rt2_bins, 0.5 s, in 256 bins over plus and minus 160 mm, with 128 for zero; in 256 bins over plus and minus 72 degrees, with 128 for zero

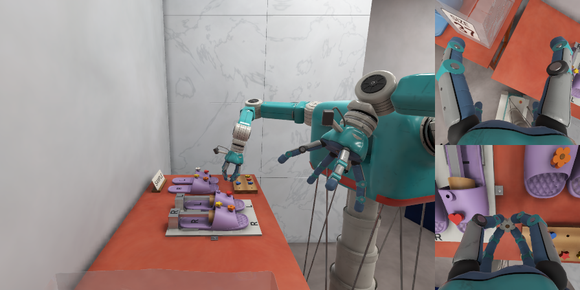R 464 -274 96, 27 0 -96, -82 -53 -23, 21, tips 0 -17 123, 17 0 123, 0 17 123, -17 0 122. L 441 300 291, 57 3 -82, 72 -51 48, 126, tips 0 83 117, 83 0 117, 0 -83 117, -83 0 117. Base. Camera 733 677 468, -22 -95 -22, -97 22 0

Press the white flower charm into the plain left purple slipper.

0 167 194 147 128 151 129 244 128 128 128 128 128 128 128 128 128 128 128 128 128 128 128 128 128 128 0 128 128 128 128 128 128 128 128 128 128 128 128 128 128 128
